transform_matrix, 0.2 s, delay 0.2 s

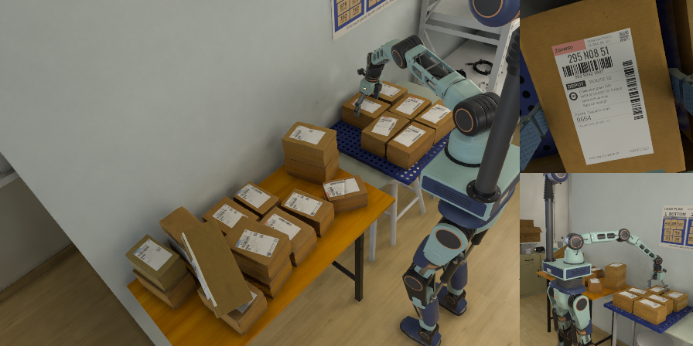R 656 -312 808, 17 0 -98, 0 -100 0, 132. Base. Camera -333 1048 2027, 60 -41 -68, -67 -72 -16
matrix: 0.985 0.001 0.175 0.656 0.002 -1.000 -0.004 -0.312 0.175 0.004 -0.985 0.808; gripper: 0.132
base: 0.000 0.000 0.000

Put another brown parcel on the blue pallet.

matrix: 0.985 0.001 0.175 0.655 0.001 -1.000 -0.001 -0.312 0.175 0.001 -0.985 0.807; gripper: 0.138
